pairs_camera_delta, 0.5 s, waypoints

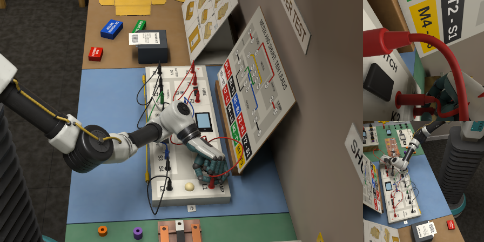R 84 182 1381, -3 100 -1, 96 3 -29, 0, tips 13 39 104, 18 59 110, 7 45 63, -10 43 55, -22 42 51. Base. Camera 1131, 3 -72 -69

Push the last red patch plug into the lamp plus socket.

position x=+1 y=-3 z=+1 rotation rx=+0.1 ry=-0.5 rz=+0.4 grip=+31 thumb thumb_x=+1 thumb_y=-33 thumb_z=+21 index index_x=-4 index_y=+29 index_z=+16 middle middle_x=+0 middle_y=-3 middle_z=+8 ring ring_x=+0 ring_y=-2 ring_z=+7 little little_x=+1 little_y=-2 little_z=+5 | base forward=+0 left=+0 turn_left=+0.0
